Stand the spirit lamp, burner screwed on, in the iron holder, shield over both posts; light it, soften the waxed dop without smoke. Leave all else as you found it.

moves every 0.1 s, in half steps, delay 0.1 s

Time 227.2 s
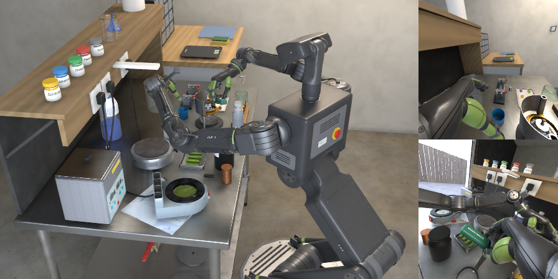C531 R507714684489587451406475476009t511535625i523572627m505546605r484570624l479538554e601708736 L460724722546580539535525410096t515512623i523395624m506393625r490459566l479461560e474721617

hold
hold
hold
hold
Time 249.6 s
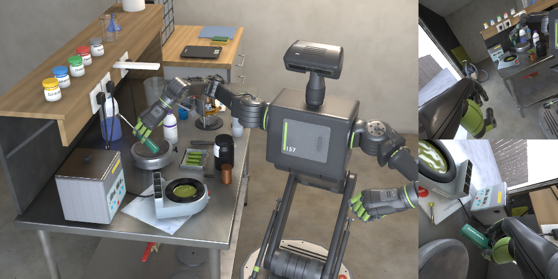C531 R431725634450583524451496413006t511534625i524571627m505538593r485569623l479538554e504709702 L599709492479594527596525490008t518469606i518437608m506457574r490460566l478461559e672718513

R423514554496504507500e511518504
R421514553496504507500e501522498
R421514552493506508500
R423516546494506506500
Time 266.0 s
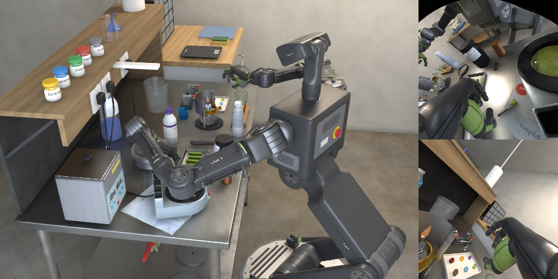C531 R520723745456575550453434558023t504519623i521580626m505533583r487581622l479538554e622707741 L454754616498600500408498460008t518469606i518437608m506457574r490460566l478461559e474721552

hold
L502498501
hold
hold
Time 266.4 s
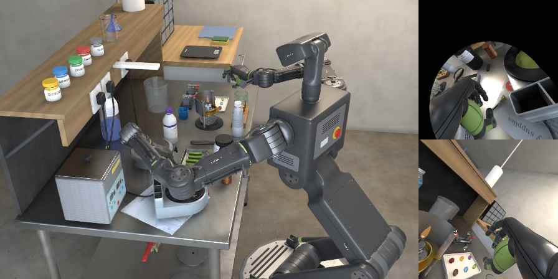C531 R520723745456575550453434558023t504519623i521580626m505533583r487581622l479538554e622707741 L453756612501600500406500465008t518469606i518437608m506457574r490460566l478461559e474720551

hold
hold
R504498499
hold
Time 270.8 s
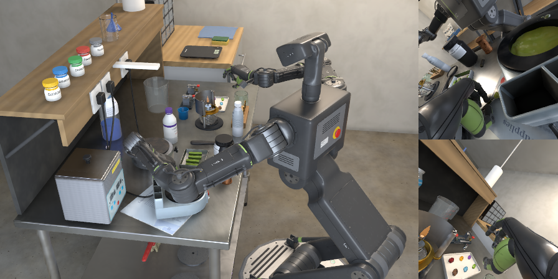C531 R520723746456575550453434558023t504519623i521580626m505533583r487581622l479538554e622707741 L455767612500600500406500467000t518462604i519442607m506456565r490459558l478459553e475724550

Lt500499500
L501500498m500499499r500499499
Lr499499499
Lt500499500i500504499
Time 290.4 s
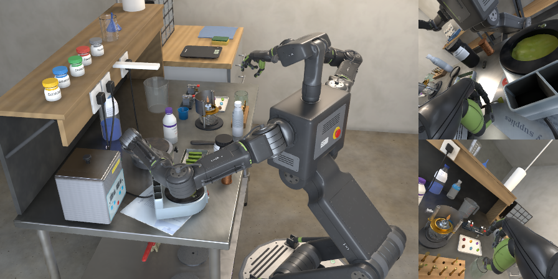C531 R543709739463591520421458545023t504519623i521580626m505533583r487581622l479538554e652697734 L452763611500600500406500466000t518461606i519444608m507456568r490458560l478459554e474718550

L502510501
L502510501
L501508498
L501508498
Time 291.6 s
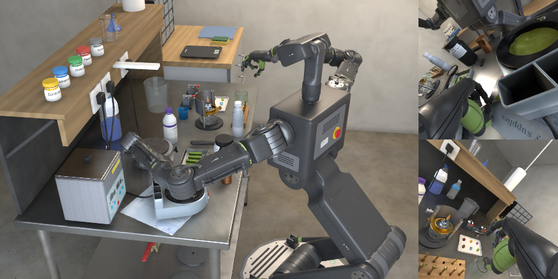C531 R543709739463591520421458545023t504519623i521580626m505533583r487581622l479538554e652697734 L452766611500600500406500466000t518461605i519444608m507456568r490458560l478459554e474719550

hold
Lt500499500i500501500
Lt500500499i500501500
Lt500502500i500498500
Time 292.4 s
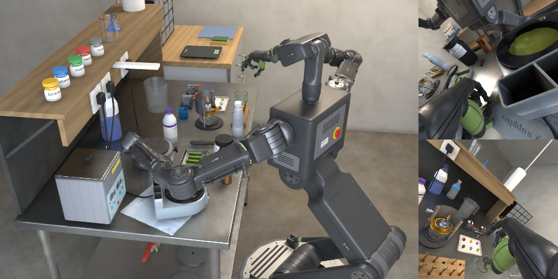C531 R543709739463591520421458545023t504519623i521580626m505533583r487581622l479538554e652697734 L452766611500600500406500466005t518467607i518438608m507456569r490459561l478460555e474719550

Lr500500502l501501503
Lr500500502l501500502
Lm499500501r500500502
Ll500500501
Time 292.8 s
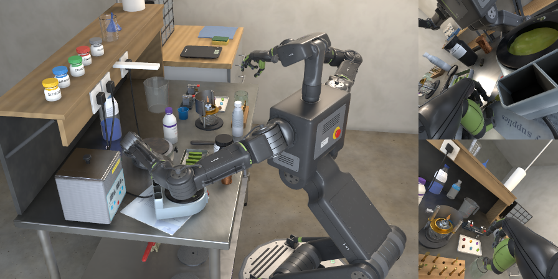C531 R543709739463591520421458545023t504519623i521580626m505533583r487581622l479538554e652697734 L452766611500600500406500466007t518469606i518437608m506457573r490459564l479461559e474719550

Lr500501501
Lr500501501
Lr500501501
hold
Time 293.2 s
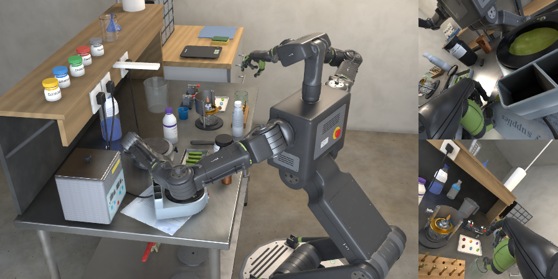C531 R543709739463591520421458545023t504519623i521580626m505533583r487581622l479538554e652697734 L452766611500600500406500466007t518469606i518437608m506457574r490460565l479461560e474719550

L501498503
hold
L502498501
hold
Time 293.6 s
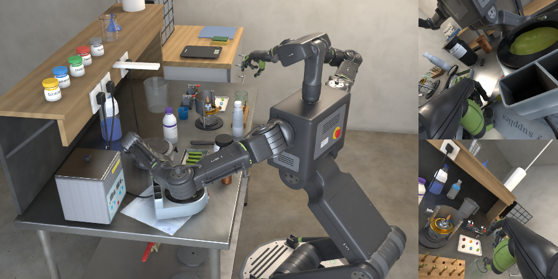C531 R543709739463591520421458545023t504519623i521580626m505533583r487581622l479538554e652697734 L452766612500600500406500466007t518469606i518437608m506457574r490460566l479461560e474719550

hold
Lt500495500i501505500
hold
Li500506500
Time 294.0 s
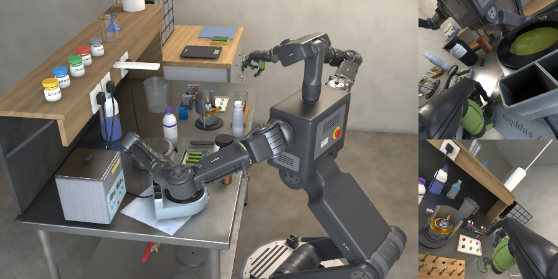C531 R543709739463591520421458545023t504519623i521580626m505533583r487581622l479538554e652697734 L452766611500600500406500466002t518465606i519440608m506457574r490460566l479461560e474719550

Li500506500
Li500506500
Lt500504500i501506499
Lt500501499i501502498
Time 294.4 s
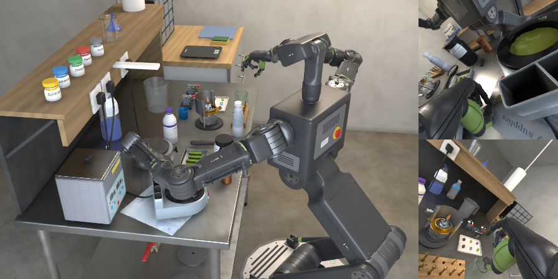C531 R543709739463591520421458545023t504519623i521580626m505533583r487581622l479538554e652697734 L452766612500600500406500466000t518464607i519446609m506457573r490460566l479461560e474719550

Lt500497498i501503497m500499498r500500498l500499498
L501500498t500495498i500503498m501500497r500500497l501500497
Lm501500497r500500497l501500497
Lt500496499i500504499m500500497r500500497l501499497
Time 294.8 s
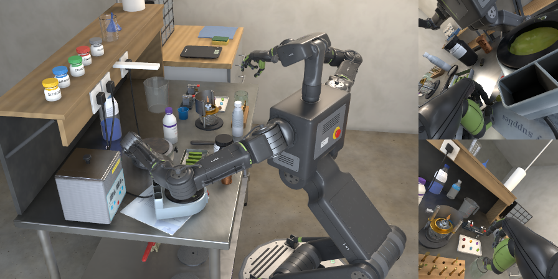C531 R543709739463591520421458545023t504519623i521580626m505533583r487581622l479538554e652697734 L452766611500600500406500466000t518464606i519447607m507457571r490460563l479461557e474719550

L502502501i501504498m500500497r500500497l501500498
Lm500500497r500500497l500500498
L500500500m500500497r500500497l500500498
hold
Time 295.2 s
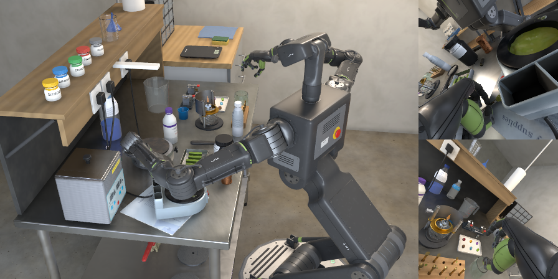C531 R543709739463591520421458545023t504519623i521580626m505533583r487581622l479538554e652697734 L452766611500600500406500466000t518464606i519448607m507457567r491460560l479460554e474719550

Lm500500497r500499498l500499498
hold
hold
R479512506504510506500 L503488499m500499499r499499499l500499499
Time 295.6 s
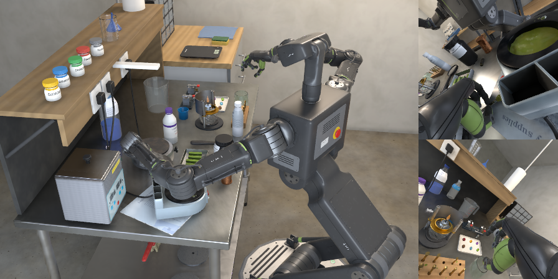C531 R543709739463591520421458545023t504519623i521580626m505533583r487581622l479538554e652697734 L452766611500600500406500466000t518464606i519448607m507456564r491459557l479459552e474720550

R456526511508520513500 L503476499
R446534511511524516500 L502458501
R448532510513526517500 L506444508503500499500i501505497m500499499r500499499
R451532509513526517500 L519440530506492496500
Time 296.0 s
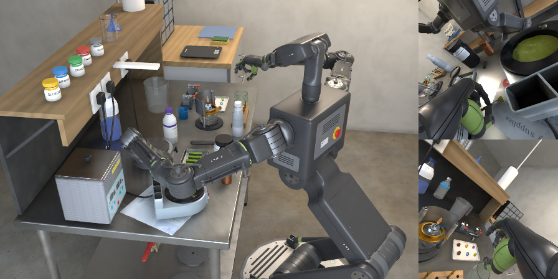C531 R533714742459586531432449552023t504519623i521580626m505533583r487581622l479538554e644699737 L453760612500600500406500466000t518464606i519448608m507455563r490458557l478458551e474718550

R451530509513524517500 L535444552507482492500
R450532511514524515500 L541448567508478490500
R454530510512522515500 L543448574510476489500
R473518506507514511500 L540448577511476487500
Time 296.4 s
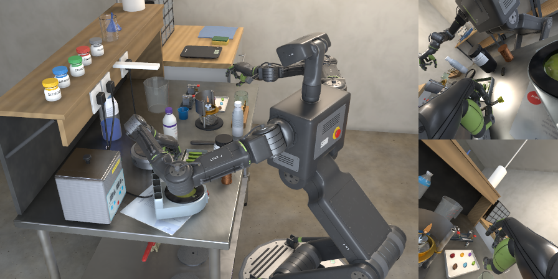C531 R522721745457578546448437558023t504519623i521580626m505533583r487581622l479538554e628705741 L459749624505600506411507455000t518464606i520448607m507455562r490458556l478458551e473717552

R491504501 L537446578513476487500e492498523
R503496499502502501500 L532448580513476487500e490496530
L525450582513476487500
L517452586513478487500
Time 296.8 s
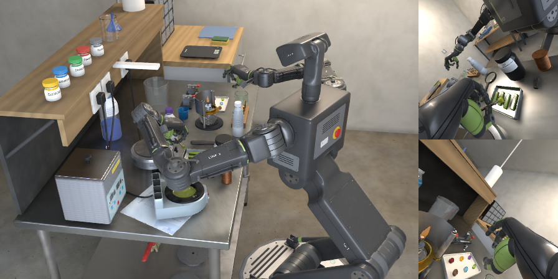C531 R520723745456575550453434558023t504519623i521580626m505533583r487581622l479538554e622708741 L467738641513598515422519441000t518464606i520448608m507455562r490458556l478458551e471717558

L512454589515478488500
L512458590515478486500
L512462589515478486500
R503498499 L519468589516476484500e496506543
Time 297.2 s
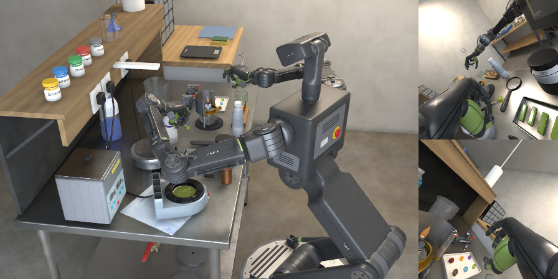C531 R520723746457575550453434558023t504519623i521580626m505533583r487581622l479538554e622708741 L470729661519594527435533432000t518464606i520448608m507455562r490458556l478458551e469718568

L527476589514476484500e498506537
L535484590510476482500
L541490590506476483500
L537490591501476484500
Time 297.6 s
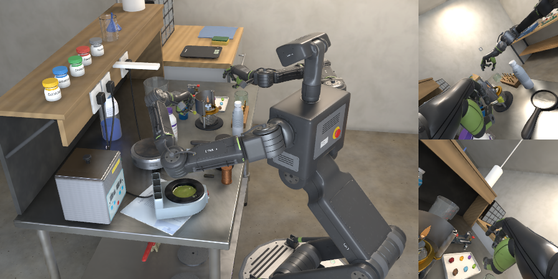C531 R520723746457575550453434558023t504519623i521580626m505533583r487581622l479538554e622708741 L476724681525589538452546425000t518464606i520448608m507455562r490458556l478458551e468719578

L525490595498476487500
L509486598496478488500
L496484598493478489500
L484482598491478490500
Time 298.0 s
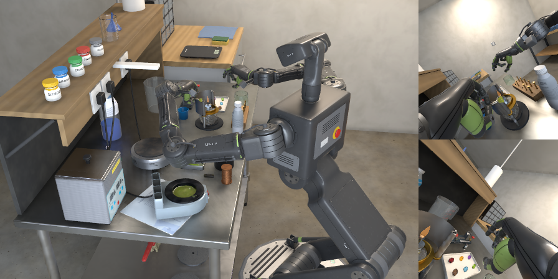C531 R520723746457575550453434558023t504519623i521580626m505533583r487581622l479538554e622708741 L480722702528587540470548417000t518464606i520448608m507455562r490458556l478458551e469719592

L476480595490478492500e519456587
L472480594492480493500e527450589
L471480587493482496500e535452590
L482488553494488498500e528472562
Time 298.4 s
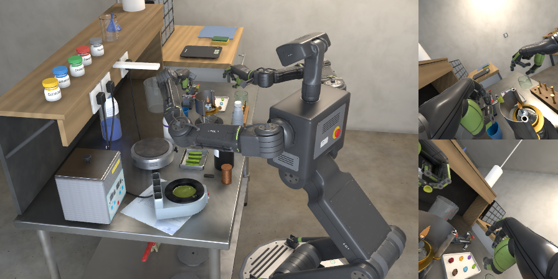C531 R520723746457575550453434558023t504519623i521580626m505533583r487581622l479538554e622708741 L474717725528588538488542410000t518464606i520448608m507455562r490458556l478458551e475707616

Re500496500 L492494516
hold
L498498493502498501500
hold
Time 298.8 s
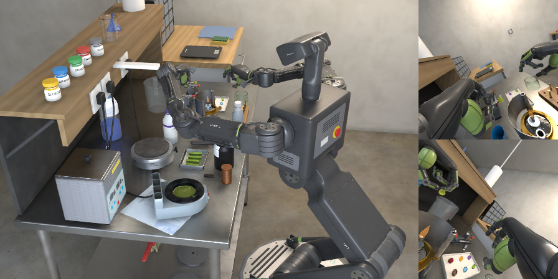C531 R520723746456575550453434558023t504519623i521580626m505533583r487581622l479538554e622707741 L473717727527589537490541409000t518464606i520448608m507455562r490458556l478458551e477706619

Lt501496499i500505497r500499500
L501498498
hold
hold
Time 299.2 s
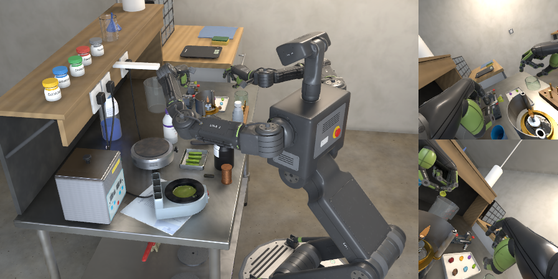C531 R520723746456575550453434558023t504519623i521580626m505533583r487581622l479538554e622708741 L473717727527589538490541409000t518464606i519448608m507455562r490457556l478458551e477706619

R499496496 L499498496
hold
hold
L501496496
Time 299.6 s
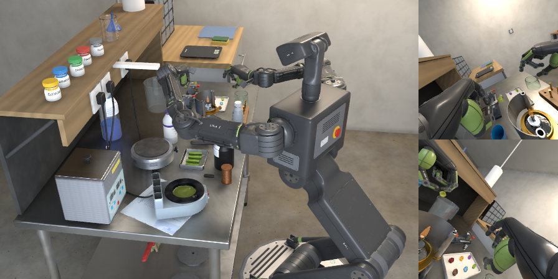C531 R520723746457575550453434558023t504519623i521580626m505533583r487581622l479538554e622708741 L473717727527589538490541410000t518464606i519448608m507455562r490457556l478458551e476706619

hold
L510502495
L527514494
L540522494
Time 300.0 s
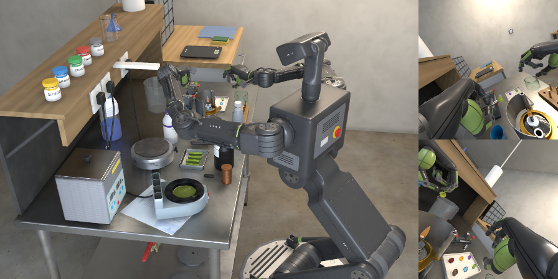C531 R520723746456575550453434558023t504519623i521580626m505533583r487581622l479538554e622708741 L476718727527589538490541410000t518464606i519448608m507455562r490457556l478458551e476708617

L544522496
L539522496
L531524496
L523526495
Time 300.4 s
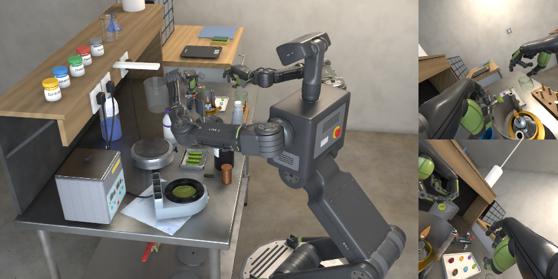C531 R520723746456575550453434558023t504519623i521580626m505533583r487581622l479538554e622708741 L483723726527589538490542410000t518464606i519448608m507455562r490457556l478458551e475711615

L518526496
L514520496
hold
hold
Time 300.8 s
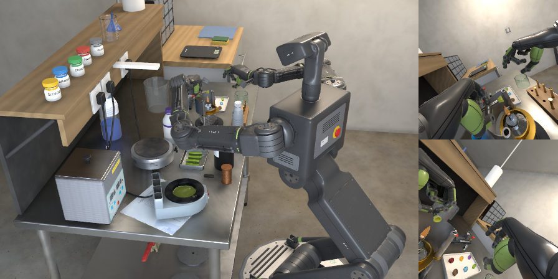C531 R520723746456575550453434558023t504519623i521580626m505533583r487581622l479538554e621708741 L487728726527589538490542410000t518464606i519448608m507455562r490457556l478458551e475714613

hold
hold
hold
L501498498
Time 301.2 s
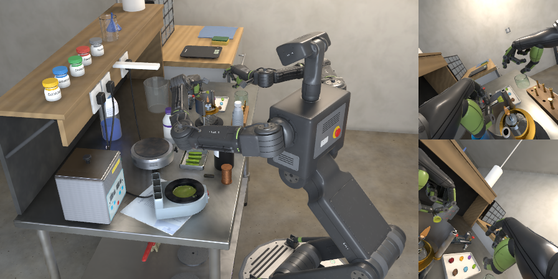C531 R520723746456575550453434558023t504519623i521580626m505533583r487581622l479538554e621708741 L487728726527589538490542410000t518464606i519448608m507455562r490457556l478458551e475714613

hold
hold
hold
hold
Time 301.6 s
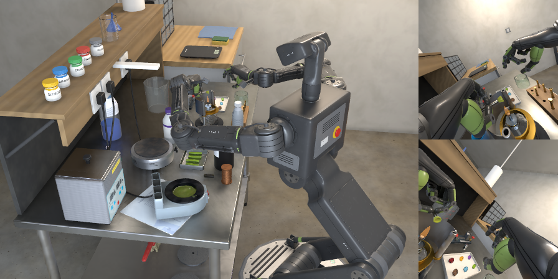C531 R520723746456575550453434558023t504519623i521580626m505533583r487581622l479538554e621708741 L487728726527589538490542410000t518464606i519448608m507455562r490457556l478458551e475714614

hold
hold
hold
hold
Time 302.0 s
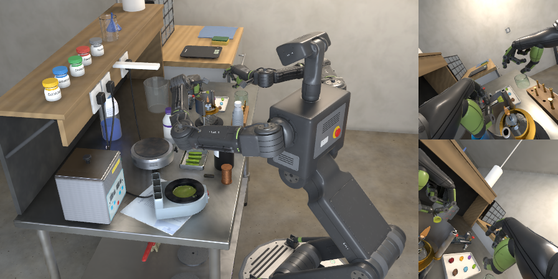C531 R520723746456575550453434558023t504519623i521580626m505533583r487581622l479538554e621708741 L487728726527589538490542410000t518464606i519448608m507455562r490457556l478458551e475714614

hold
hold
hold
hold
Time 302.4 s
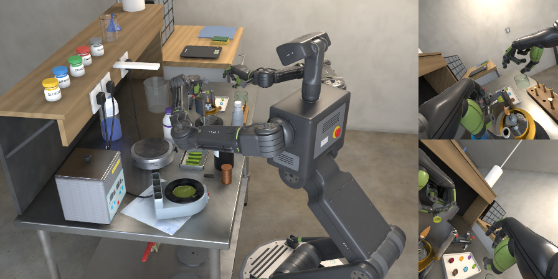C531 R520723746456575550453434558023t504519623i521580626m505533583r487581622l479538554e621708741 L487728726527589538490542410000t518464606i519448608m507455562r490457556l478458551e475714614

hold
hold
hold
hold
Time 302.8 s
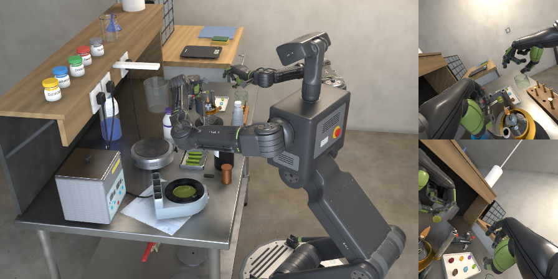C531 R520723746456575550453434558023t504519623i521580626m505533583r487581622l479538554e621708741 L487728726527589538490542410000t518464606i519448608m507455562r490457556l478458551e475714614

hold
hold
hold
hold
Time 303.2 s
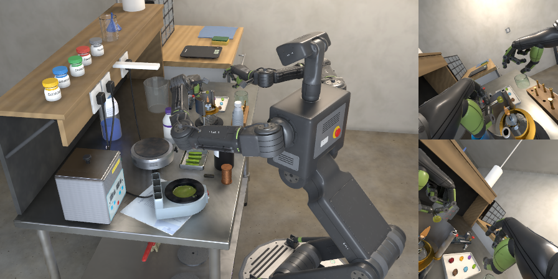C531 R520723746456575550453434558023t504519623i521580626m505533583r487581622l479538554e621708741 L487728726527589538490542410000t518464606i519448608m507455562r490457556l478458551e475714614

hold
Lt500497499i501506496
hold
hold
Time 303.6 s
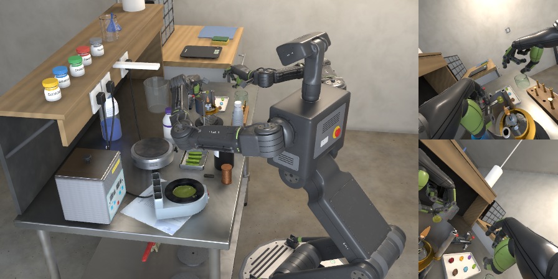C531 R520723746456575550453434558023t504519623i521580626m505533583r487581622l479538554e621708741 L487728726527589538490542410000t518464606i519448608m507455562r490457556l478458551e475714614

hold
hold
hold
hold
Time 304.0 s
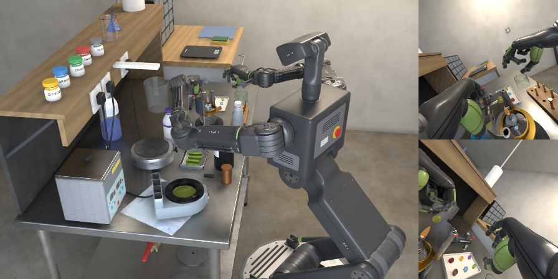C531 R520723746456575550453434558023t504519623i521580626m505533583r487581622l479538554e621708741 L487728726527589538490542410000t518464606i519448608m507455562r490457556l478458551e475714614

hold
hold
hold
hold
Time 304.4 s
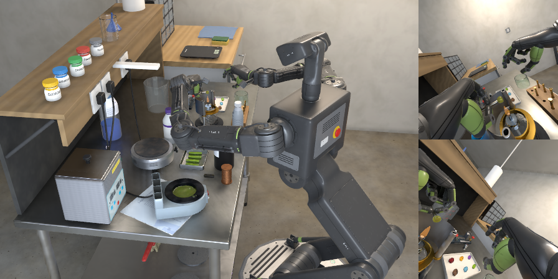C531 R520723746456575550453434558023t504519623i521580626m505533583r487581622l479538554e621708741 L487728726527589538490542410000t518464606i519448608m507455562r490457556l478458551e475714614

hold
hold
hold
hold
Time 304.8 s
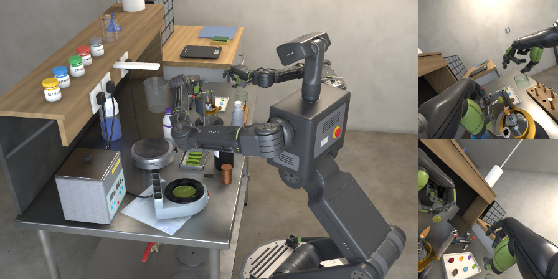C531 R520723746456575550453434558023t504519623i521580626m505533583r487581622l479538554e621708741 L487728726527589538490542410000t518464606i519448608m507455562r490457556l478458551e475714614

hold
R521482494494490494500 L479474482
R544468489490480486500 L461454466499502502500
R556460485489476484500 L462460437500508506500
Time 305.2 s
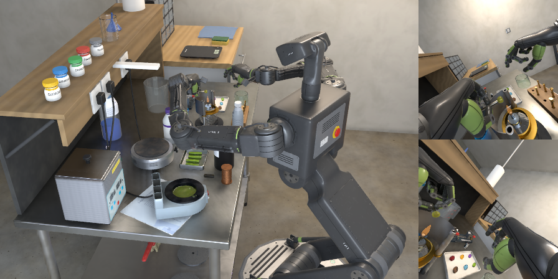C531 R524720745457579544446439557023t504519623i521580626m505533583r487581622l479538554e628705741 L482724723527589538490541410000t518464606i519448608m507455562r490457556l478458551e474712612

R556462485489474484500 L476486414501514511500e476500435
R551462486488474485500 L481502401502516513500
R551462486488476485500 L485510396501518515500
R553462486489476484500 L485512394499518515500
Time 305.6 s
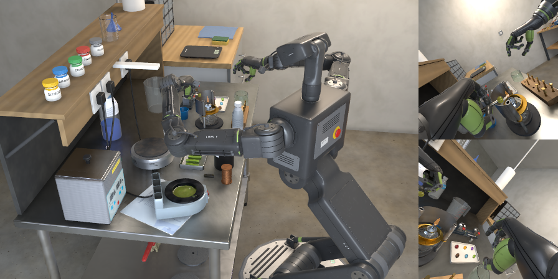C531 R534713742459586531431449552023t504519623i521580626m505533583r487581622l479538554e641700738 L478722706523590536478541411000t518464606i519448608m507455562r490457556l478458551e470713600

R551466488489476484500 L485512396499518515500
R530478491 L486516396499518516500
R510490495497494497500 L486522398499520516500e500506420
L483530401494522517500e502498425
